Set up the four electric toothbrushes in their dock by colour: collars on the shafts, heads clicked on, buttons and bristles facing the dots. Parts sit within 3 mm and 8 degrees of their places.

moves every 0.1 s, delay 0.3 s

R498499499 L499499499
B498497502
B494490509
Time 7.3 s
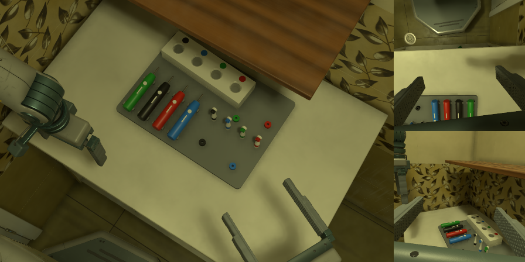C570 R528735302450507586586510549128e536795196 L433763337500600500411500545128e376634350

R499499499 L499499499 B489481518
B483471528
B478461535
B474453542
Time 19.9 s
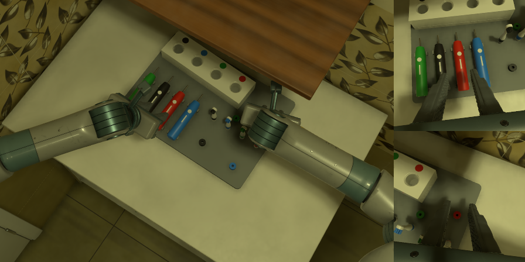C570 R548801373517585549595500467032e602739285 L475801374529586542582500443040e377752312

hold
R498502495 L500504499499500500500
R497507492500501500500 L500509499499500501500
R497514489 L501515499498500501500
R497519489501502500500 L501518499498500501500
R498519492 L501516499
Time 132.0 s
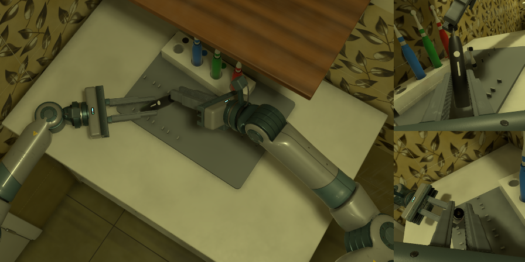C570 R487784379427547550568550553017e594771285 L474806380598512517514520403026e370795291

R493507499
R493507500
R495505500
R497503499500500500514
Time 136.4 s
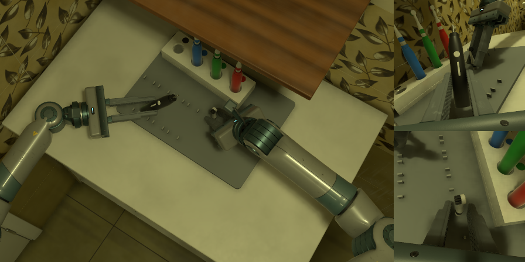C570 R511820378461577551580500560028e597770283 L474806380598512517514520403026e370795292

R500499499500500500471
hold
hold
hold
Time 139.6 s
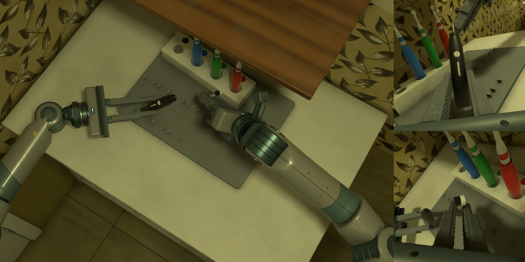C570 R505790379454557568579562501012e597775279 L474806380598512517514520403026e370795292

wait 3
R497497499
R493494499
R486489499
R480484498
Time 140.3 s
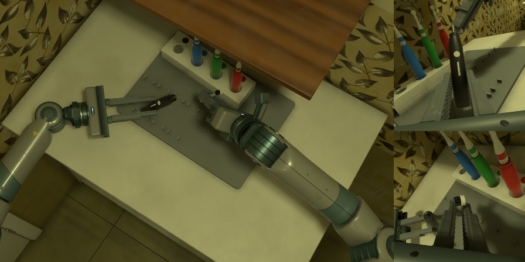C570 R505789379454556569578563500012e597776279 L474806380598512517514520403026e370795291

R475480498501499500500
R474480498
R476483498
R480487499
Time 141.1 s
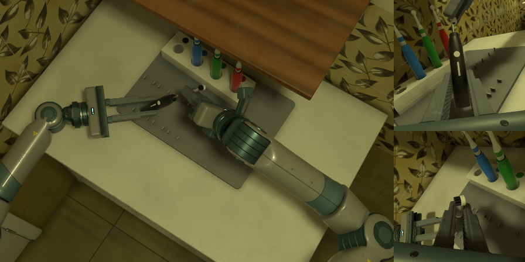C570 R493781379454556569578563501012e589774288 L474806380598512517514520403026e370795292

R493506500
R493506500
R494505499
R496503499
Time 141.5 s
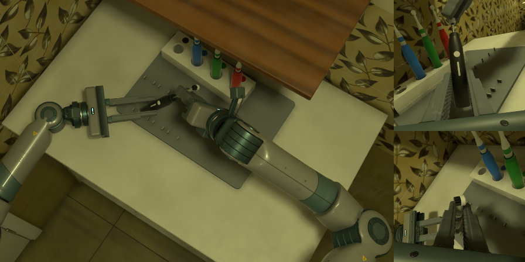C570 R491782379454556569578563501012e588775289 L474806380598512517514520403026e370795292

hold
R498501499
hold
hold
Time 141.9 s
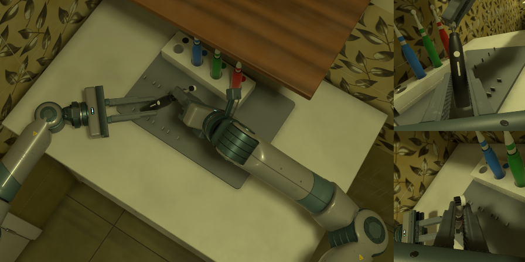C570 R489784380454556569578563501012e587776289 L473806380598512517514520403026e370795291

R497502499 L502497499
R496504499 L504495499
R493508500499499500500 L506493499500501498500
R490511500 L508490498501501497500
R487515501498498500500 L511488498501501496500
R485517501 L512487497501501496500
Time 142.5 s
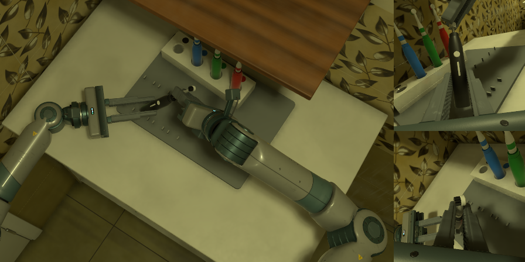C570 R489785380454556569578563501012e586776289 L473806380598512517514519403026e370795292

R485518500 L514485496502502496500
R486517499497498500500 L514484496
R489512498498498500500 L512485496
R492508497 L510487496502503498500
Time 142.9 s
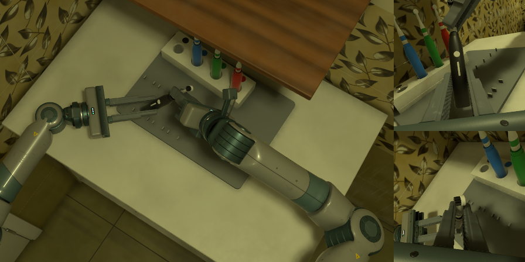C570 R487787381454556569578563501012e585777290 L474806380598511518516518403026e370796291

R496504496499499501500 L506491496501502499500
R500500495500500501500 L503495496501502500500
R501498496 L500498497501501501500
R502497497 L499499498
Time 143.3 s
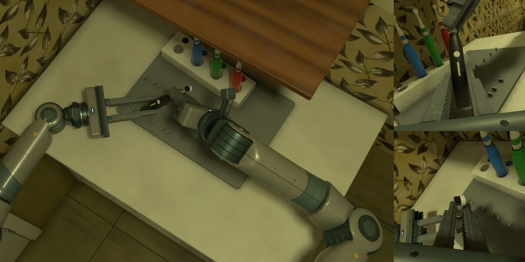C570 R487787381454556569578563501012e585777290 L474806380598511517515519403026e370796291

R502496498500500500500 L498500499500500501500
hold
hold
R501497499
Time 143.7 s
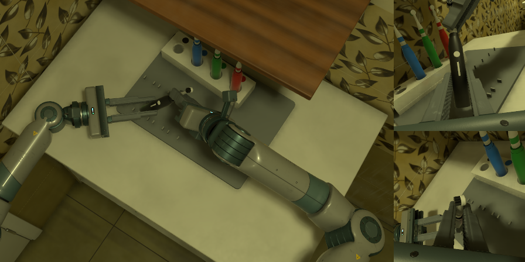C570 R487786380454556569577563501012e586777289 L474806380598512516514520403026e370795292

hold
hold
R500499499
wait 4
R501497499500500500534
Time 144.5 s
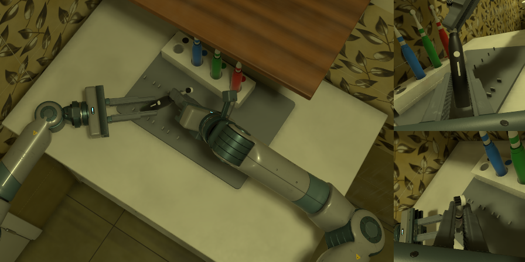C570 R487787380454556569577563501012e585777289 L474806380598513516514520403026e370795292

hold
R500498498
R499499498
hold
hold
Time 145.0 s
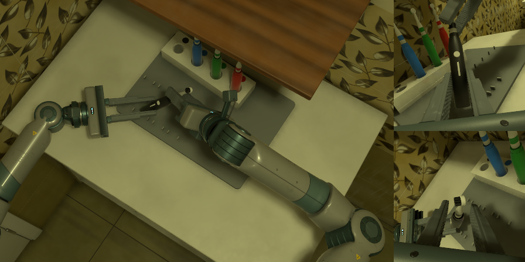C570 R488786380454556569577563501046e586777289 L473806380598513517514519403026e370795292

R499498498 L500498498
R497496494502499499500 L500495493499502499500
R494493488505497498500 L498490487497505499500
R489489478510493497500 L496483477493510498500
R484485470514490496500 L494476468490515497500
R479482463517487496500 L492472461488518497500
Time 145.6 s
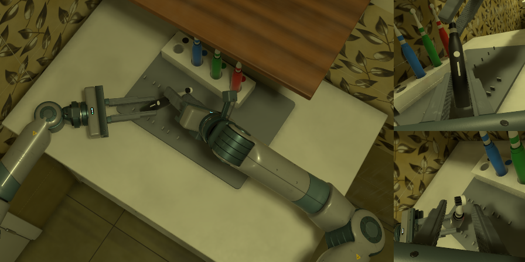C570 R487786379453555569578563502046e586777289 L473806379598513516513519403026e369795292

R477480459518485496500 L491469457487520497500
R476479457519484496500 L489469455486521497500
R476478457519483496500 L489468454486521497500
R476478457519482496500 L489468454485521497500
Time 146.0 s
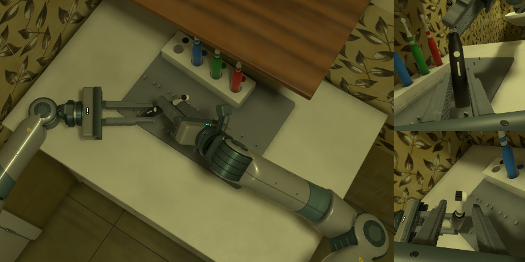C570 R482782370448547571579558520046e589779285 L471799369599511499498508400026e366791293

R475478457518482496500 L488468454485522498500
R475478456517481496500 L488467454485522497500
R475479457516480497500 L487467454486522497500
R476479458515480498500e509491496 L487468455486521497500
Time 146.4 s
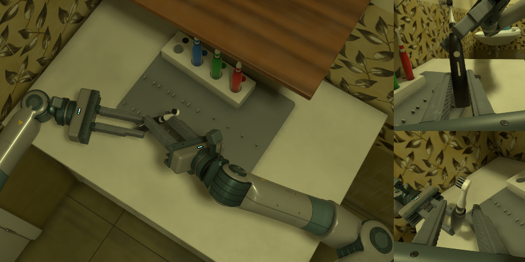C570 R474775357437535569576547545046e593779282 L468789355597506475476492403026e365787295

R477480460514481498500 L488469458487520497500
R479481464513483499500 L488471462488518498500
R482484468511484499500 L490475467489516498500
R486488475508487499500 L492481475492512498500
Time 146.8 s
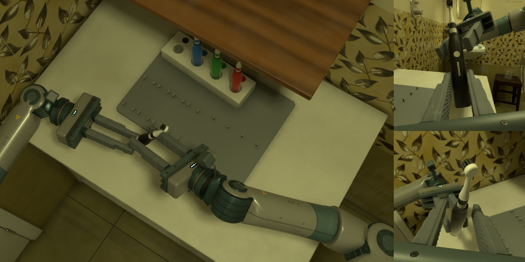C570 R466768343424526560565534568046e595776281 L464779341588498453454479414026e366785296

R490491482505491500500 L494486482494509499500
R494494489503495500500 L497492490497505499500
R497497494
L500498497
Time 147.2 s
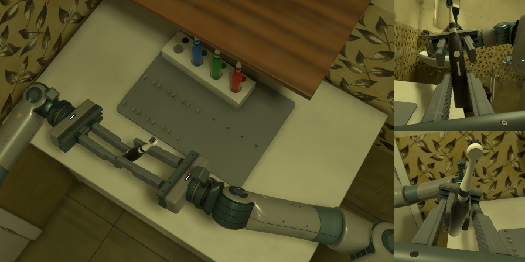C570 R460763333415520549552524582046e597772281 L460771331578490439439470427026e366784297

hold
R500499499500500500460
R500499499500500500460
R500499499500500500469
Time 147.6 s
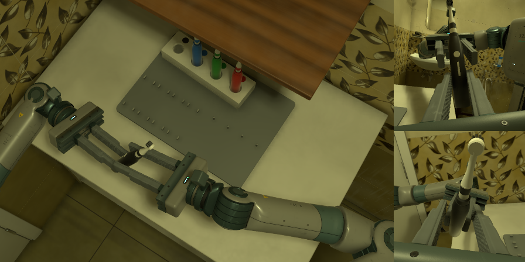C570 R460763332414519547551523583046e597771282 L460770329577489437437469429026e367784297

hold
hold
hold
hold
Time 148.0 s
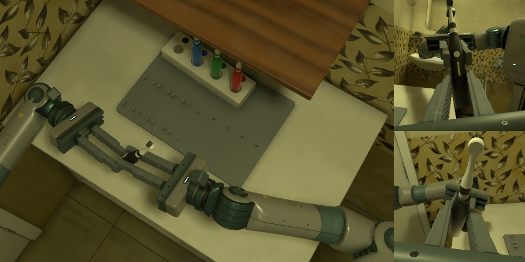C570 R460763332414519547550523583026e598771281 L460770329577489437437469428026e367784297

hold
hold
hold
L499499499500500500514
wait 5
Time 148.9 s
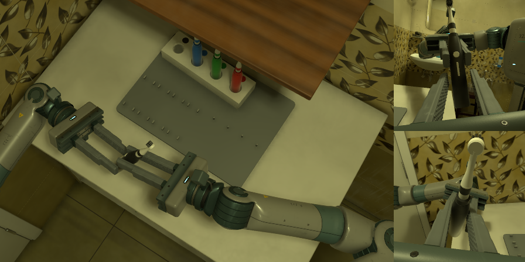C570 R460763332414519547551523583026e598771281 L460770330577489437437469428040e367784297

R500499499 L499499499
R501499498 L496500501
R502499498 L491500505
R504498499500501500500 L485501511
R507499504499503499500 L480502514
R509502515498508498500 L481502514
R511505527497512497500 L485501510
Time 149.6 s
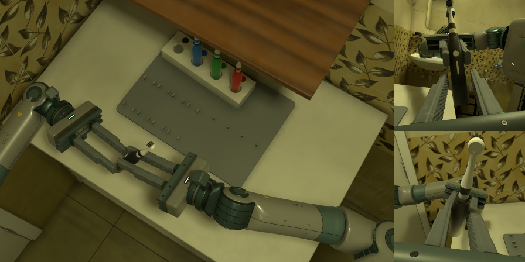C570 R461763332414520548551523583025e598771281 L457771332577489437437469428040e367784297

R511509539495517496500
R512511547494521495500 L496499502
R513513551494523495500e472513519
R513512553494524495500e469513521
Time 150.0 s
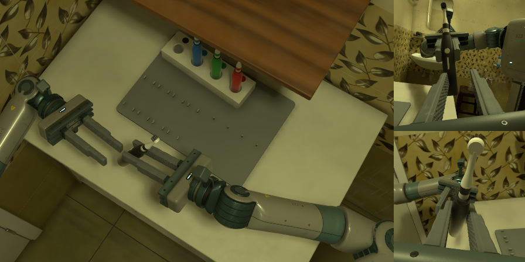C570 R464764339420523556560524576025e597772282 L453772335577488437437469428040e367782299

R514513553494524495500e466510522
R514512553494524495500e464506524
R514512552494524495500e463502525 Le501496502
R514512552493524494500e461500525
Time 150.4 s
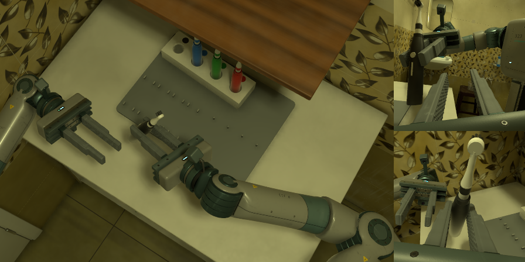C570 R469770358440533573580525554025e587775289 L452772336577489437437469428040e367782299

R514513551493524494500
R515513551493524494500
R515513550494524495500
R515512550494523495500
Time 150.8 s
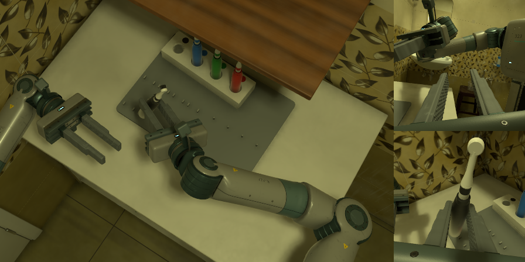C570 R473773374461541582592523532025e576775296 L452772336577488437437469429040e367781299

R515512549494523495500
R516511549494524494500
R516512549494524494500
R515512549494524494500
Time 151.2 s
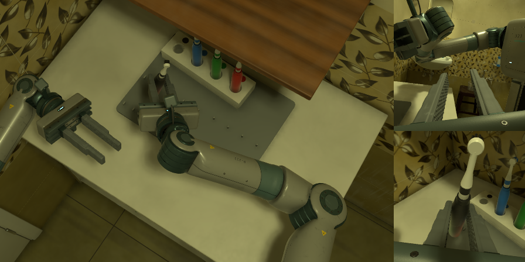C570 R478778390485549586598519506025e562773304 L452772336577488437437469428040e367781299

R515512548494523494500
R515511547494523495500
R515510545494522495500
R514510542494522495500
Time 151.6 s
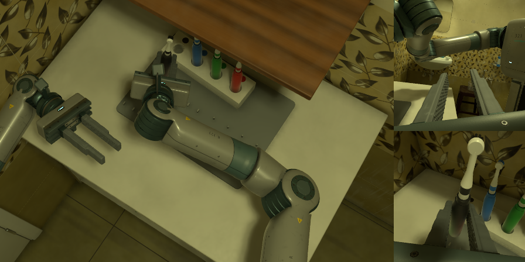C570 R483783409514556581596511476025e546768310 L452772336577489437437469428040e367781299

R512509537495519495500
R510509532496517496500
R509509526497514497500
R508508519498510498500
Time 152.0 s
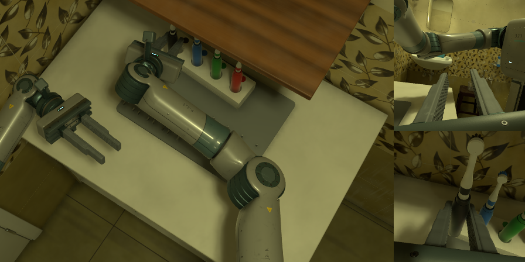C570 R487786421533560573589505455025e526760315 L452772336577488437437469428040e367781299

R506506511499506498500
R504504504499503499500
hold
hold
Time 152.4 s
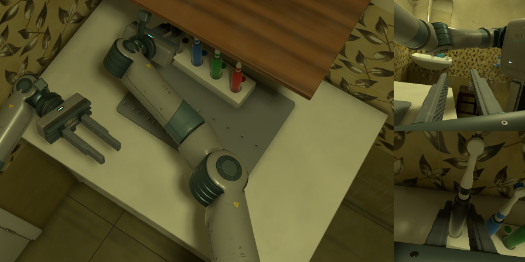C570 R489790429545561565582500443025e509753315 L452772336577488437437469428040e367781299

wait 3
R502498498
hold
R504497497 L502499498
hold
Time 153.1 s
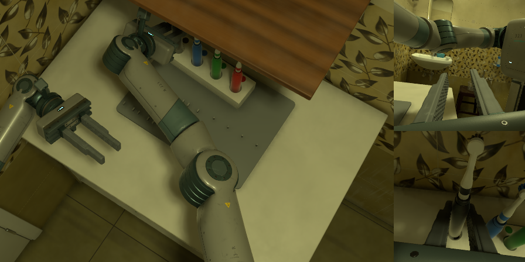C570 R490790430545562564582500443025e506752314 L452772336577488437437469428040e367781299

hold
hold
hold
R501500498
R500501498
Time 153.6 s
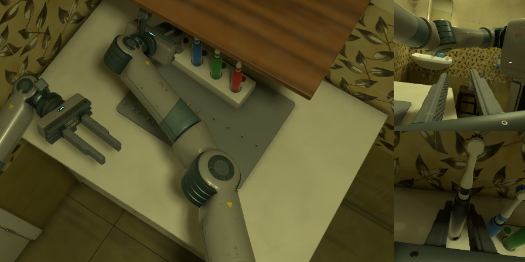C570 R490790429545562564582500443025e507752315 L452772336577488437437469428040e367781299

R500505498
R500507498
R501511498
R501513498501500499500
R502516497
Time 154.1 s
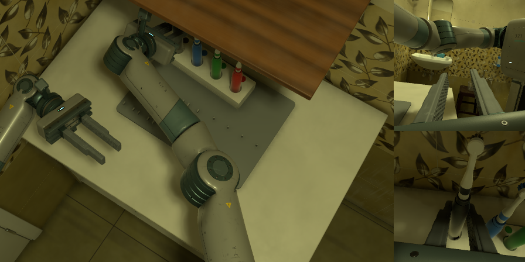C570 R490792430545562564582500443025e507753314 L452772336577488437437469428040e367781299

R501517497
R502516497500500500500
R501513498
R501508498
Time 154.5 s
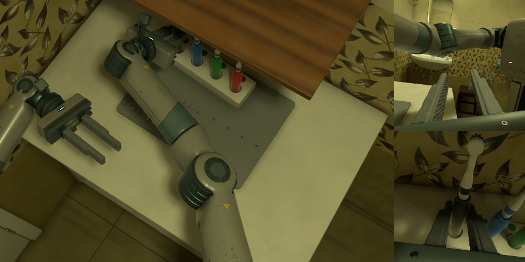C570 R490797430546561565582499443025e506756314 L452772336577488437437469428040e367781299

R501504498500500500514
R501501497
hold
hold
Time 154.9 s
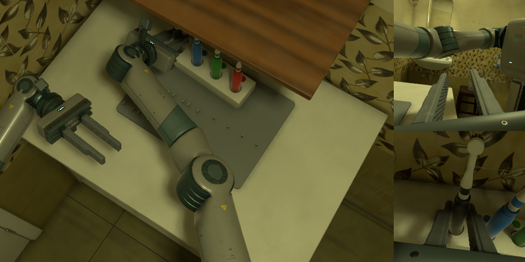C570 R490801430546561565582499442039e504757313 L452772336577488437437469428040e367781299

hold
hold
hold
R499498494
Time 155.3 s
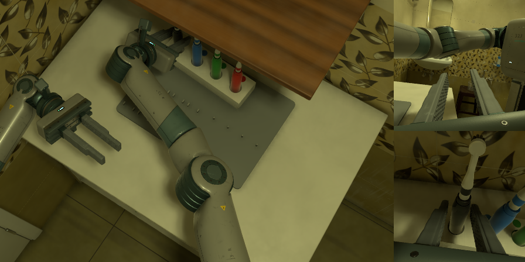C570 R490801430546561565582499442039e504757313 L452772336577488437437469428040e367781299

R497496490
R491493483
R487490476
R481486469
R477482463
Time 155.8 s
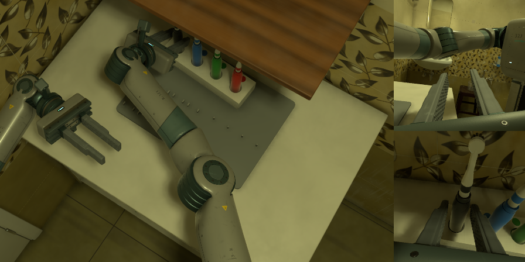C570 R488800427546561565582499442039e506758313 L452772336577488437437469428040e367781299

R474478459
R474476458
R478479464
R484484473
